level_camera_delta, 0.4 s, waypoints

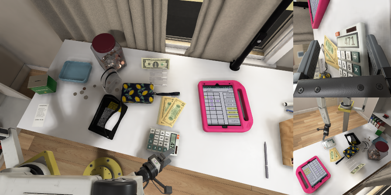R 54 728 32, 77 39 50, -12 86 -50, 68. Camera 783, -6 92 39, 100 6 0

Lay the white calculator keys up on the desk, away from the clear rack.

R485460487480500504500
